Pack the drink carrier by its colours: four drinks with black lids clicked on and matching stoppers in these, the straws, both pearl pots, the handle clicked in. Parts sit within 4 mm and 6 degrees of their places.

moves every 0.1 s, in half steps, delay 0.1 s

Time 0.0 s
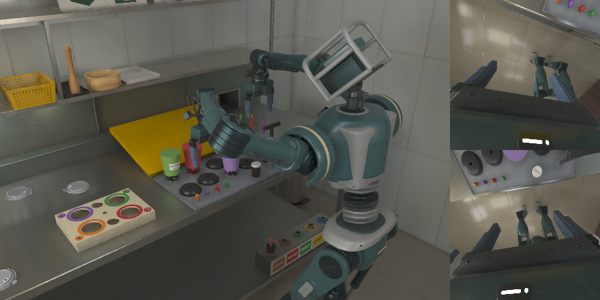C525 R530636629500600500574500568110e596599660 L483650555501600500574499568110e500596481

hold
R500494500 L500494500
R500480500e500482500 L500480500e500482500
R500464500e500464500 L500464500e500464500
R500454500e500456500 L500456500e500456500
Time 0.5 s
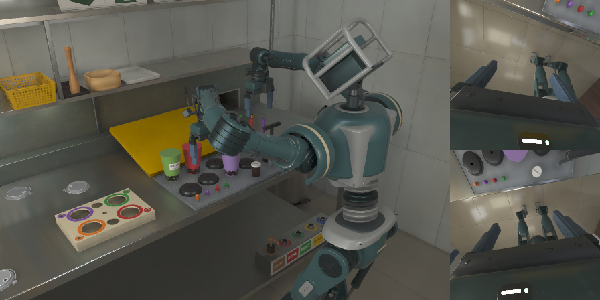C525 R530632629500600500574500568110e596598659 L483646555501600500574499568110e500594481

R500454500e500456498 L500454500e502456500
R500460500e500460500 L500458500e500460500
R500472500e500466504 L500470500e498464500
R500486500e502482504 L500488500
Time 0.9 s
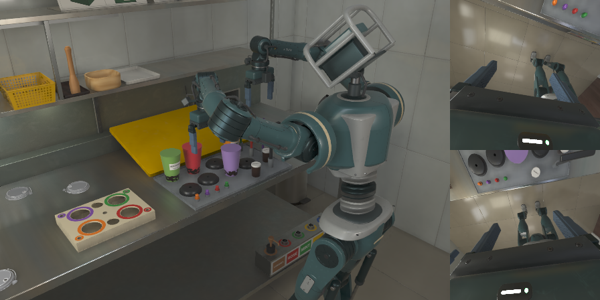C525 R530623629500600500574500568110e596588659 L483637555500600500574499568110e500585481

R500498500e500494500
hold
hold
hold
hold
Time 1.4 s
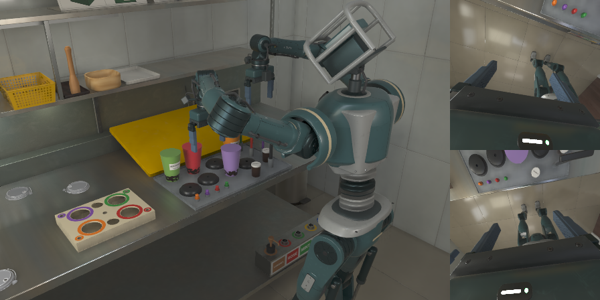C525 R530622629500600500574500568110e596585660 L483636555501600500574499568110e500582481

hold
L498500498
L498498494500498500500
L497498492502496500500
L495500490502494500500e507504488
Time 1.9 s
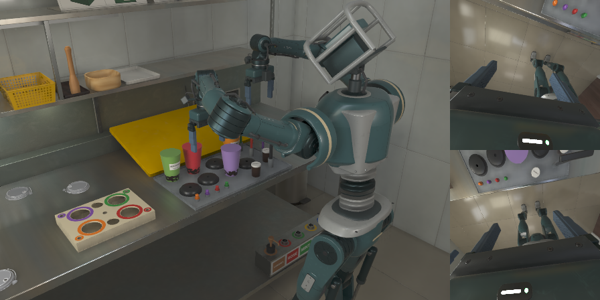C525 R530622629500600500574500568110e596585660 L483636554500600500573499568110e500583481

L495500488502494498500e507506486
L495500486504494498500e507510484
L495502484504492498500e507516480
L495502482504492498500e509516481
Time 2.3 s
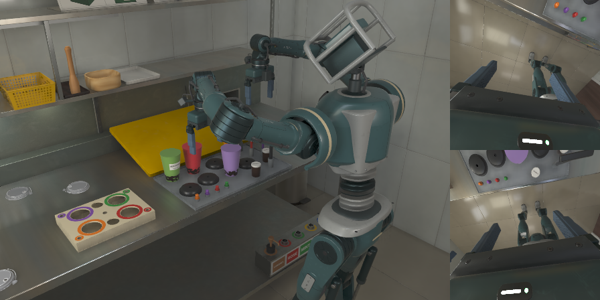C525 R530622629500600500574500568110e596585660 L481636551501600503570497572110e501585478

L493502481504492496500
L495502482504492496500
L495504482504492496500
L497506482504492496500
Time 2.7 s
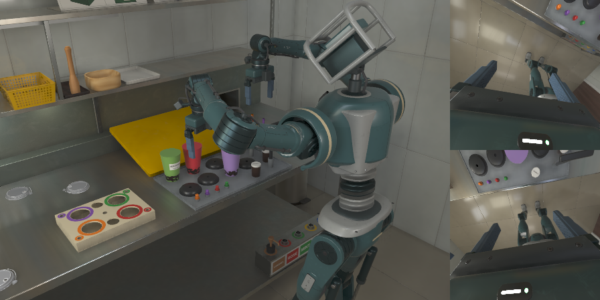C525 R530622629500600500574500568110e596585660 L480636547504600507565492576110e503589473

L497508484506492494500e505530480
L499510488506494494500e501536482
L501512490506494494500e501536486
L503512492506496494500e501536488
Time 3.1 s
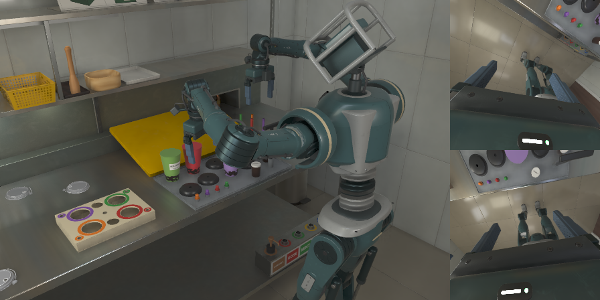C525 R530622629500600500574500568110e596585660 L480638544507599512560486579110e504596469

L502512496507498492500e494538494
L504514500507498492500e492540495
L506514504506498494500e492536499
L506512506504502494500e490534501
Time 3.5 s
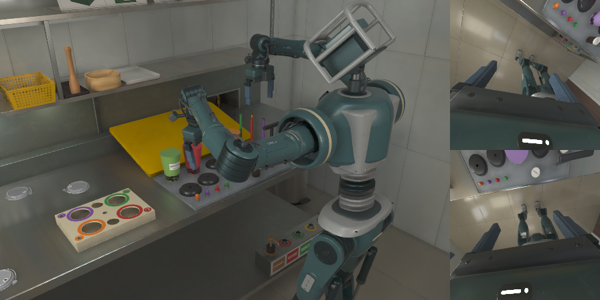C525 R530622629500600500574500568110e596585660 L481641544512598517558479579110e504604467

L507510511504504494500e485534507
L507510515504504494500e485532507
L507508517502504496500e481528513
L507506517500506498500e479524514
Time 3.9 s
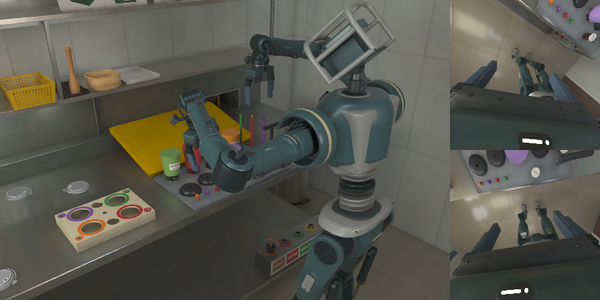C525 R530622629500600500574500568110e596585660 L482644546516597520559474577110e501612468

L507504519500508498500e479518516
L507502519500508498500e479512518
L507500519500508500500e483508517
L505498518498508502500e483506517
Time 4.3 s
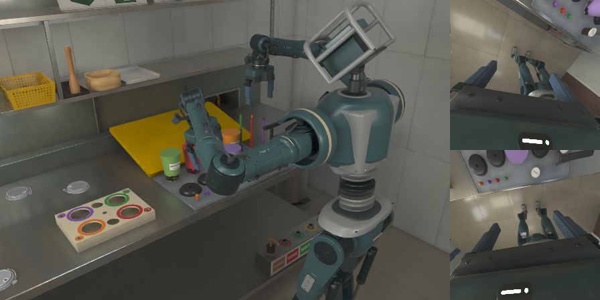C525 R530622629500600500574500568110e596585660 L484644550519596519563474573110e497616471

L505498516496508504500
L503494514496508504500
L503492512496508506500
L501492512496506506500e485496519
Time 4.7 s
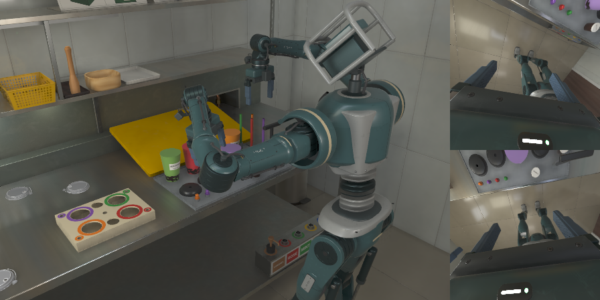C525 R530622629500600500574500568110e596586659 L485643554517597515568477570110e493617476

Re500498500 L501492510494504506500e489482515
L500492506493504508500e491480513
Re500500500 L498488506493504510500e493478514
L498488504493504510500e495480512
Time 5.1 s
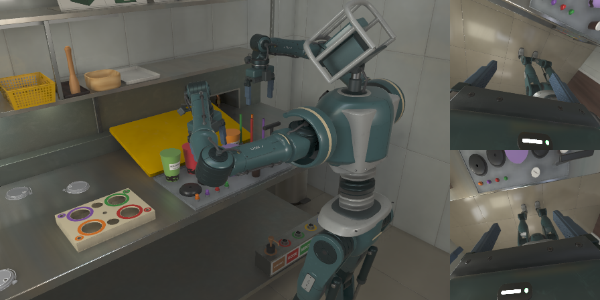C525 R530622629500600500574500568110e596585660 L485641556512599510571484568110e490614480

L496488502493502508500e495480514
L496490500494502506500e495484510
L496490498494502506500e498484506
L496490498495500508500e500484504
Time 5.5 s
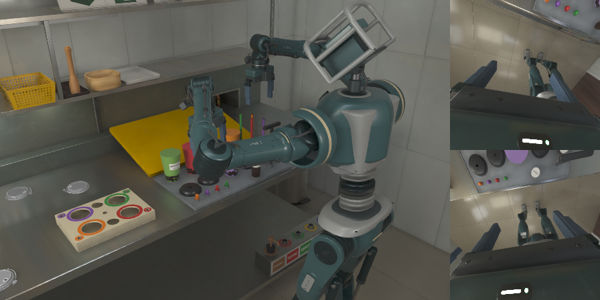C525 R530622629500600500574500568110e596585660 L484639556507600505573492567110e489610482

L496492498496500506500e500486504
L496494498496500504500e500488504
L496494498498500504500e502488502
L498494498498500504500
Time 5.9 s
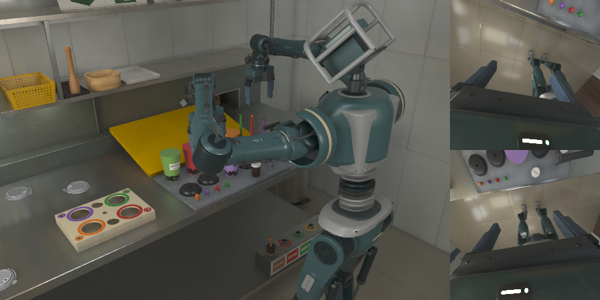C525 R530622629500600500574500568110e596585660 L483637555503600502574497568110e488607483

L498494498498500504500
hold
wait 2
B501501499
B503505497
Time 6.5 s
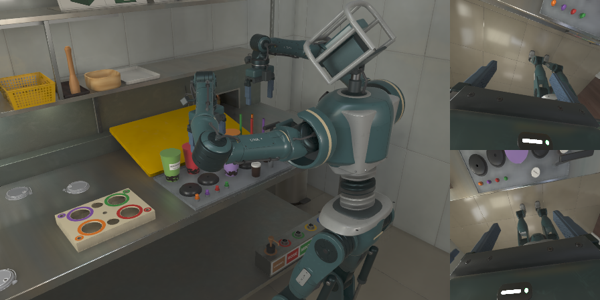C525 R530622629500600500574500568110e596585660 L482636555500600500574499568110e489606483

B507510493
B512515490
B516521486
B519525483
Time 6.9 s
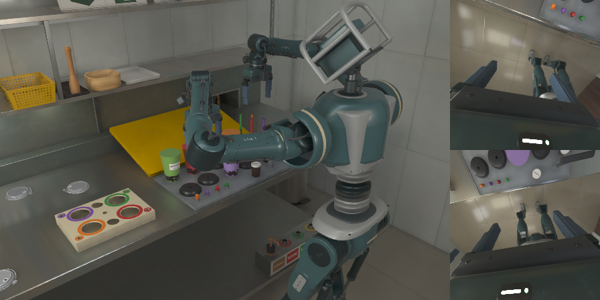C525 R527622630500600500575500566110e593585659 L478636556500600500575499566110e482606485

B522528480
B525531479
B526534477
B526534477
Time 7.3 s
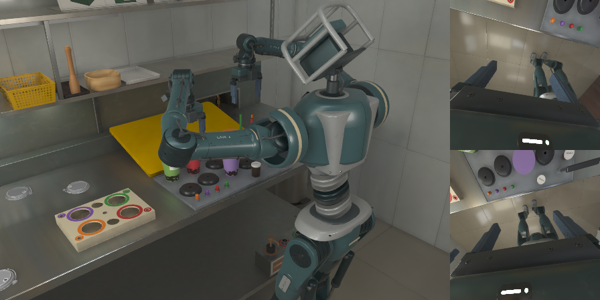C525 R516622633500600500579500562110e584585659 L463636563500600500579500562110e463606491

B526534476
B526534476
B525533478
B524530480
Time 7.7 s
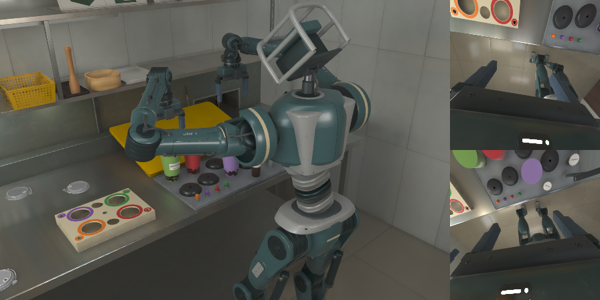C525 R503622638500600500583500556110e572585658 L444636572501600500583499556110e439606500

B521527482
B518523484
B514518487
B510513491
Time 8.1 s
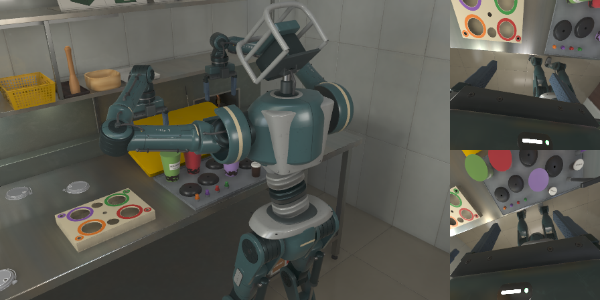C525 R492622643500600500586500551110e563585659 L430636580501600500586499551110e421606509

B506508494
hold
hold
hold
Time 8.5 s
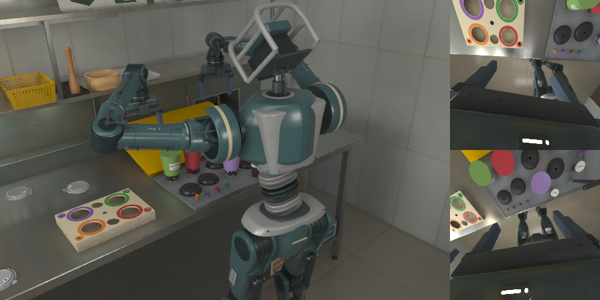C525 R489622645500600500587500549110e560585659 L425636583501600500587499549110e415606512

R506500502 L501502508500502500500
R512500507 L501506518500504500500
R521498512 L504514534500508500500
R533498516 L506520549500512500500
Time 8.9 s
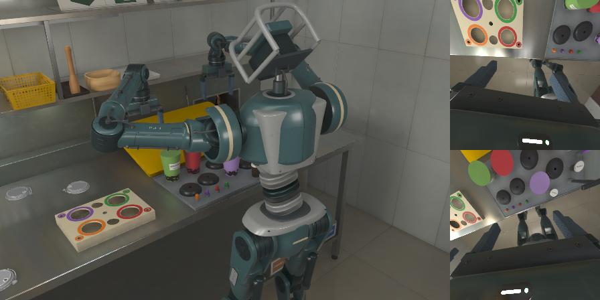C525 R490622645500600500587500549110e562586660 L426637585501600500588499548110e415605513

R544496523e547496513 L509532565500516500500
R554496528e560484508 L508544577500520500500
R564494533e570488509 L510552583500522500500
R574494535e573500511 L510554585502522500500
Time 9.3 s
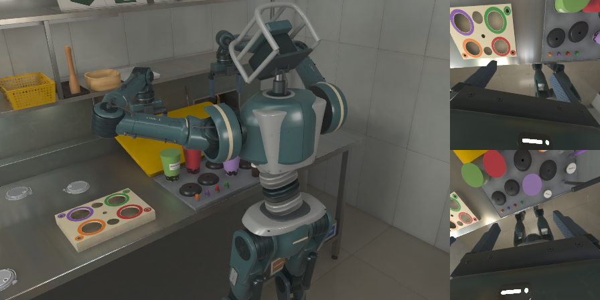C525 R500621650500600500587500549110e571584662 L427644599501600499593499537110e414598525

R579494540 L510556585502522502500
R583494542 L510556585502520502500
R589494545e588500496 L510556585502520500500
R593494547e591496489 L510556585502522500500
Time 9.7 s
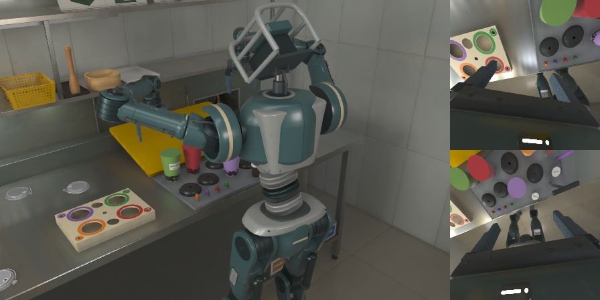C525 R517620659500600500587500549110e589586665 L430657617500600499598500521110e413594544

R593490547e585508488 L510558585502522500500
R591492547e579510484 L510558585502522500500
R587494546e576508479 L508556583502520502500
R585494542e568514481 L508552577502520502500
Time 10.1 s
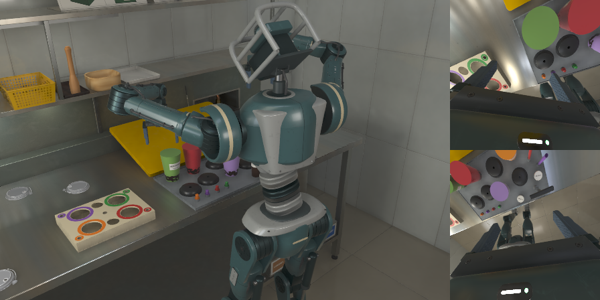C525 R537618669500600500587500549110e608587662 L432670636501600500600499504110e417597563

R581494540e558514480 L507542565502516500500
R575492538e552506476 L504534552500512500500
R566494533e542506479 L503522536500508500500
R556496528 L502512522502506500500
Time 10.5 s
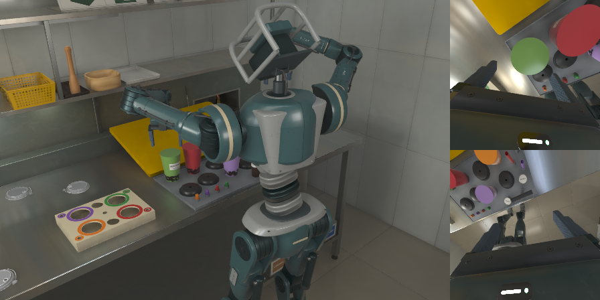C525 R556617678500600500587500549110e622589657 L434680650500600499600500492110e422603578

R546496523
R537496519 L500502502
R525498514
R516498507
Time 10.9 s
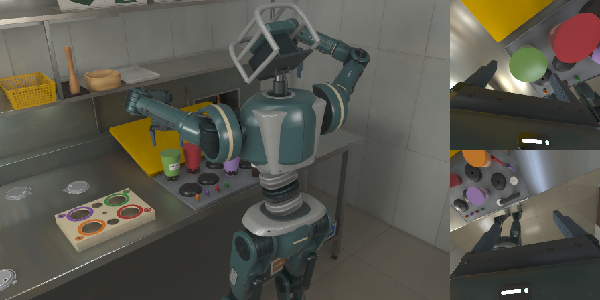C525 R566616683500600500587500549110e628592655 L434681653500600500599500489110e424605581

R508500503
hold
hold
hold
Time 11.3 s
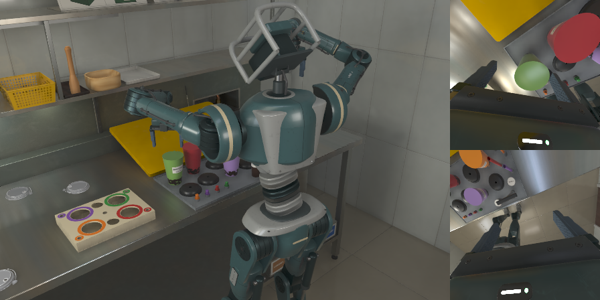C525 R569616684500600500587500549110e629593654 L434681653500600500599500489110e424605581

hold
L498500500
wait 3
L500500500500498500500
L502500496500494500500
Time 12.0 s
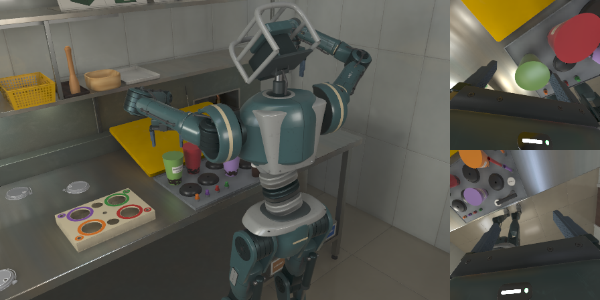C525 R569616684500600500587500549110e629593654 L434681653500600500599500489110e424605581

L505500492500490500500
L509498489500486500500
L511498485500478500500
L513500481500474500500e497484490
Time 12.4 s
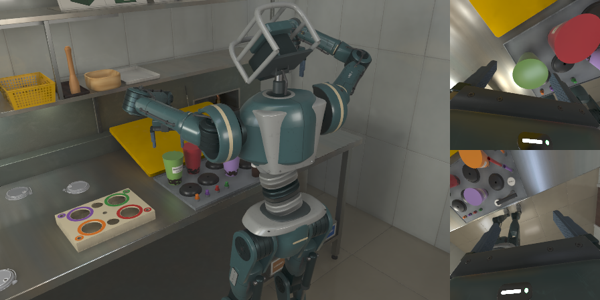C525 R569616684500600500587500549110e629593654 L436681651500600500600500499110e423604580

L513500481500472500500
R500500500 L513498481500472500500
L511498483500476500500
L509500487498484500500
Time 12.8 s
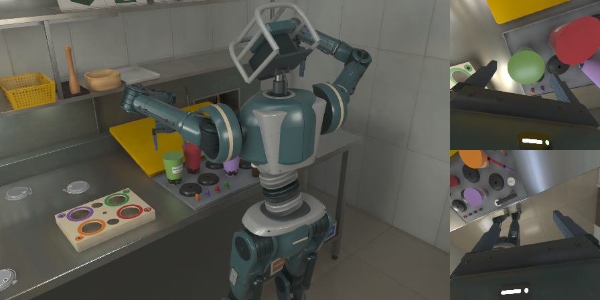C525 R569616684500600500587500549110e629593654 L438681647500600501598500520110e422601577

L507500490498488500500
L504500494500492500500
hold
hold
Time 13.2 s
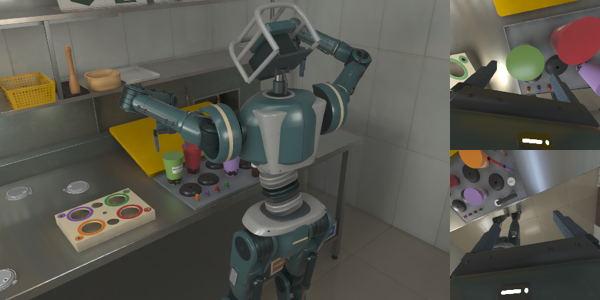C525 R569616684500600500587500549110e629593654 L440681645500600500596500528110e421601576

hold
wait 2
L500508500
L500520500500500498500
L500536500
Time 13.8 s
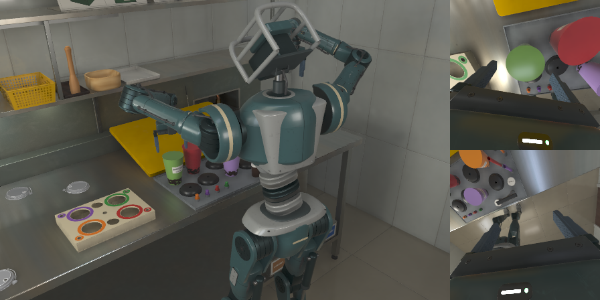C525 R569616684500600500587500549110e629593654 L440682645500600500596500527110e421601576

L500548500
L502552500
L502544500500500500496e505516514
L500532500
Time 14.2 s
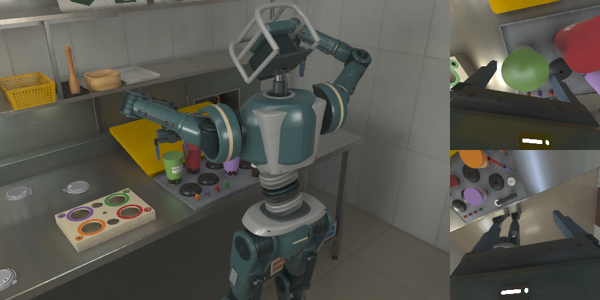C525 R568616684500600500587500549110e629593654 L440692645501600500596499528110e421606577

L500518500500500500496
L500508500
L500502500500500500496
L500500500
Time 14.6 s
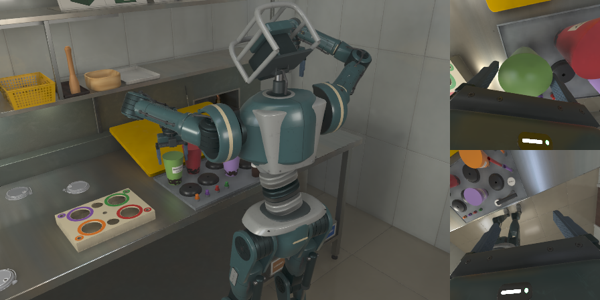C525 R568616684500600500587500549110e629593654 L440696645501600500596499528099e422608579

L500500500500500500496
hold
L500500500500500500496
hold
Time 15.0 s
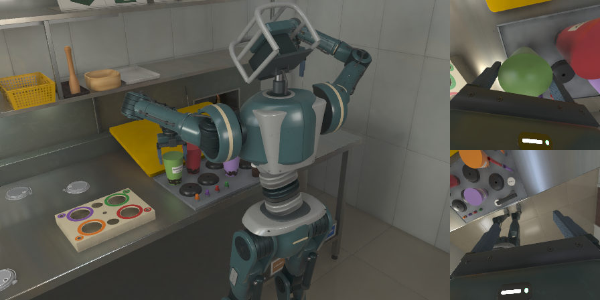C525 R568616684500600500587500549110e629593654 L440696645501600500596499528091e422608579

L500500500500500500496
hold
L498498500500500500496
L498492500500500500505
L498478500
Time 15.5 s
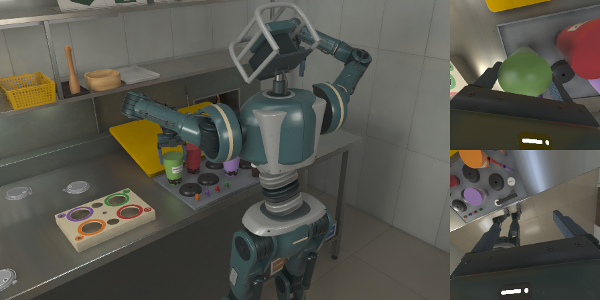C525 R569616684500600500587500549110e629593654 L440696645501600500596499527091e422608579

L498456498
L494436494
L479420480
L464416467e482462447
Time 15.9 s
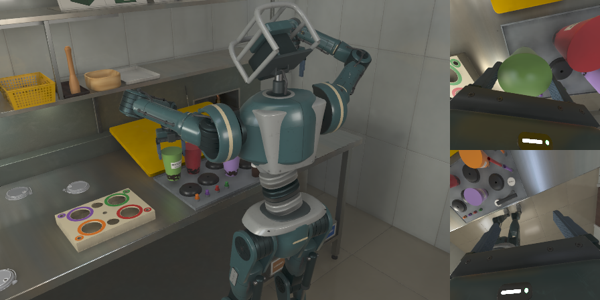C525 R568616684500600500587500549110e629593654 L439688644501600500596500528091e421604576

L447426454e480466438
L434440443e477478428
L426456436e477490424
L423468434e480500422
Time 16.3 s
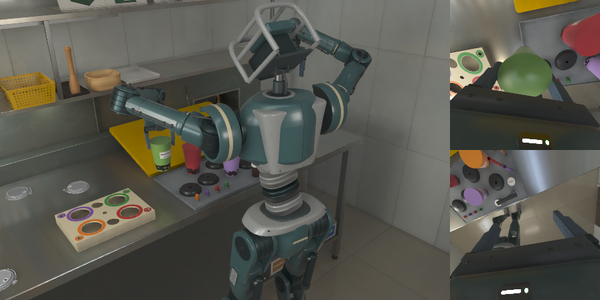C525 R568616684500600500587500549110e629593654 L428672635501600500596500528091e416598562

L423482432e483506425
L421490432e485516427
L419498432e485534429
L419504430e491532433
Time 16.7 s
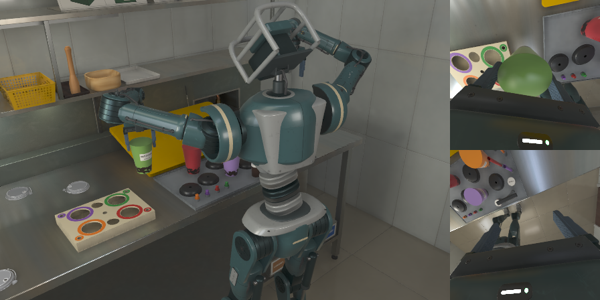C525 R568616684500600500587500549110e629593654 L410668620501600500596499528091e412599545

L421512432500500500500
L428516439
L438520447
L453518460
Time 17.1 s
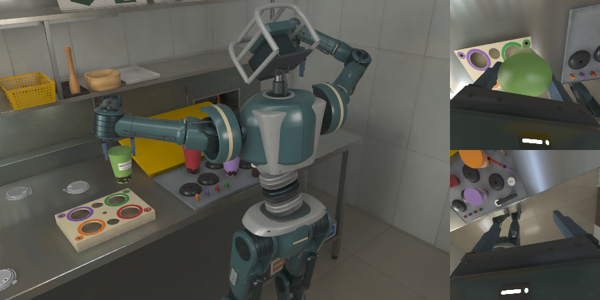C525 R568616684500600500587500549110e629593654 L393671605501600500596499528091e411606532

L468512474
L483506485
L492502493
hold
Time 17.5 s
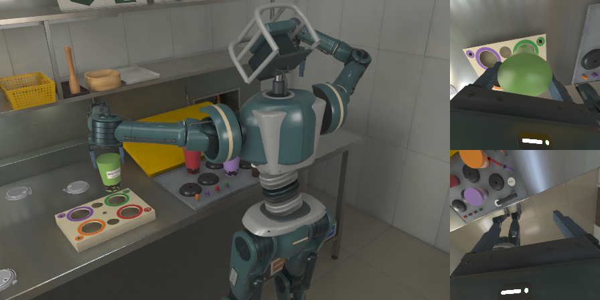C525 R568616684500600500587500549110e629593654 L385675598501600499596499528091e411609528

hold
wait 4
L502496500
hold
hold
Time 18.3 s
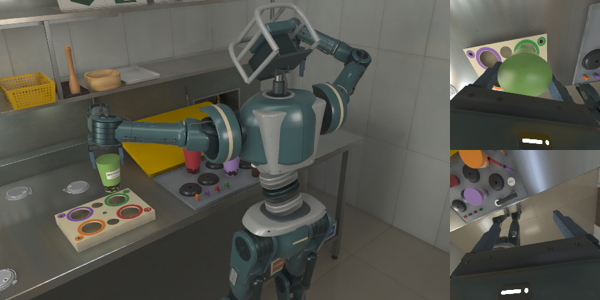C525 R568616684500600500587500549110e629593654 L385675598501600499596500528091e411609528

hold
L504504500
L506516498
L510536497
L512550497500500502500
L510554497
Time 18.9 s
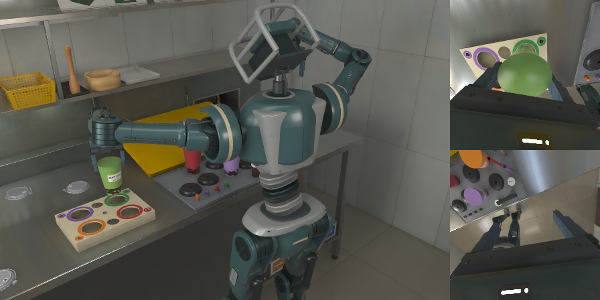C525 R568616684500600500587500549110e629593654 L386679598501600499596500528091e411610528

L506550498
L502544498
L500538500
L500526500
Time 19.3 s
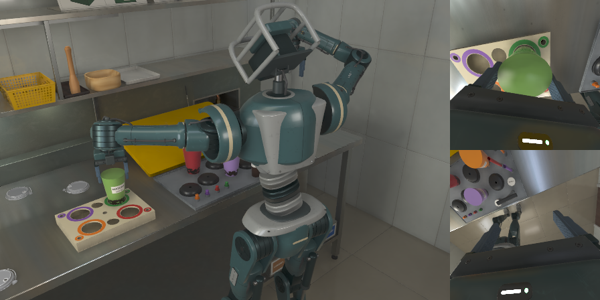C525 R568616684500600500587500549110e629593654 L387692597500600499596500527091e410613529

L500514500
L500504500
hold
hold
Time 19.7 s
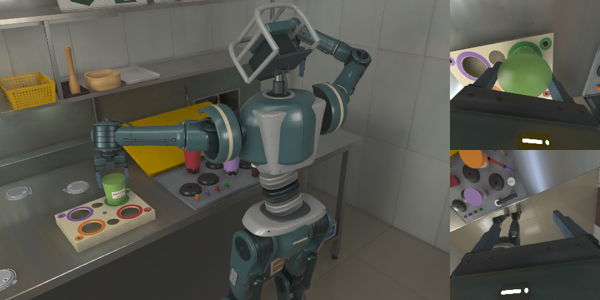C525 R568616684500600500587500549110e629593654 L387696597500600500596500527091e410614530

L500500498498500500513
hold
hold
L500502500
L500496500
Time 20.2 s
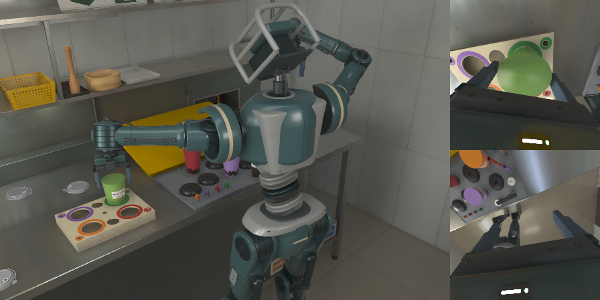C525 R569616684500600500587500549110e629593654 L387696597500600499596501527104e410614531

L500488500
L500472500
L500458500
L502452500
